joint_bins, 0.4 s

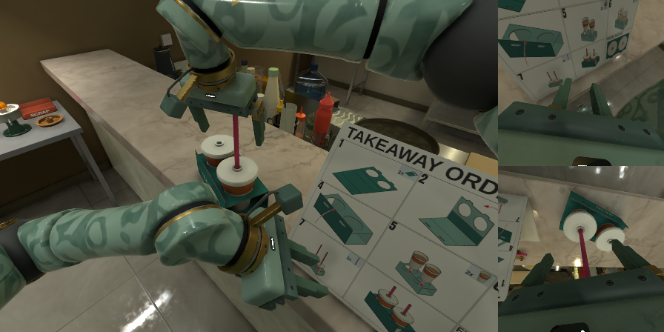R joints 116 -2 -98 69 -120 111 -122, 513 36 230, 28 -12 -95, 40 92 0, 110. L joints 62 22 -71 132 -141 75 -7, 286 -95 126, 4 -77 -64, -100 -4 -1, 36. Torso joints 430. Base. Head 0 40. Camera 123 0 469, 77 0 -64, 0 -100 0

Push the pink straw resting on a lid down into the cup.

123 129 129 112 139 129 111 254 128 128 128 128 128 128 128 83 128 128 128 128 128 128
